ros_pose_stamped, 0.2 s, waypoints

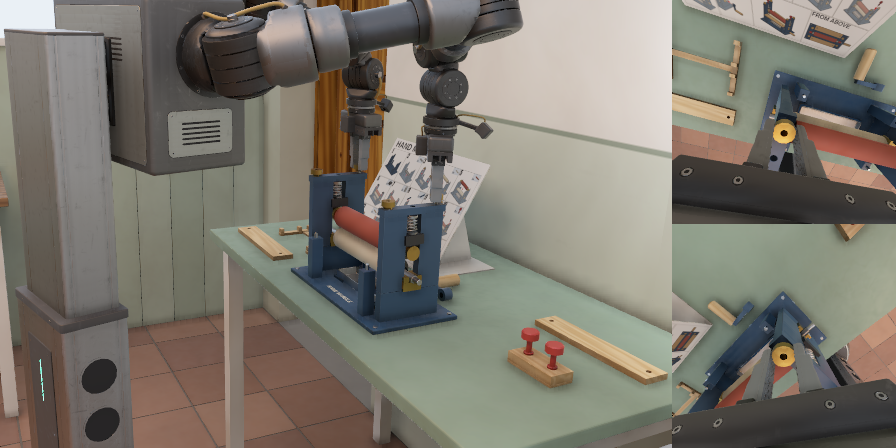R 513 -273 259, 0 1 -100, -72 -69 0, 24. L 595 36 260, 0 0 -100, -20 -98 0, 24. Base. Camera -563 -1186 582, 64 72 -27, 75 -66 3
right_pose: {position: {x: 0.5133, y: -0.2728, z: 0.2588}, orientation: {x: -0.920, y: 0.393, z: 0.002, w: 0.004}}
right_gripper: {position: 0.0243}
left_pose: {position: {x: 0.5950, y: 0.0355, z: 0.2600}, orientation: {x: -0.995, y: 0.100, z: 0.001, w: 0.001}}
left_gripper: {position: 0.0243}
base: {forward: 0.0000, left: 0.0000, turn_left: 0.000}

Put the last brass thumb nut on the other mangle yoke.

right_pose: {position: {x: 0.5155, y: -0.2741, z: 0.2566}, orientation: {x: -0.789, y: 0.615, z: 0.004, w: 0.001}}
right_gripper: {position: 0.0126}
left_pose: {position: {x: 0.5960, y: 0.0357, z: 0.2589}, orientation: {x: -0.942, y: 0.336, z: 0.001, w: 0.001}}
left_gripper: {position: 0.0128}
base: {forward: 0.0001, left: 0.0000, turn_left: 0.000}
